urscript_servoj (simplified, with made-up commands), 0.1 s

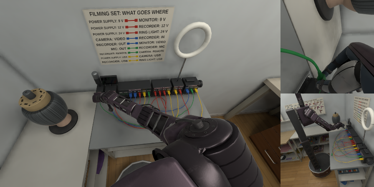R joints 35 9 -33 56 29 -30 -56, 643 -70 59, 56 -26 -78, 47 88 4, 1, tips 13 29 105, 13 49 106, 5 37 56, -8 35 50, -18 34 45. Torso joints 738. Base. Head -35 52. Camera 112 -44 702, 50 -35 -79, -58 -82 0
servoj([0.6028, 0.1640, -0.5842, 0.9842, 0.5102, -0.5263, -0.9694])
rq_move(251)
set_thumb([0.013, 0.029, 0.105])
set_index([0.013, 0.049, 0.106])
set_middle([0.005, 0.037, 0.056])
set_ring([-0.008, 0.035, 0.050])
set_little([-0.018, 0.034, 0.045])
set_torso([0.738])
set_base([0.000, 0.000, 0.0000])
set_head([-0.6136, 0.9083])

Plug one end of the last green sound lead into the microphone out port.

servoj([0.6082, 0.1646, -0.5864, 0.9735, 0.5186, -0.5205, -0.9761])
rq_move(255)
set_thumb([0.015, 0.051, 0.096])
set_index([0.017, 0.027, 0.096])
set_ring([-0.008, 0.036, 0.049])
set_little([-0.017, 0.034, 0.044])
set_base([0.000, 0.000, -0.0002])
set_head([-0.6150, 0.9083])
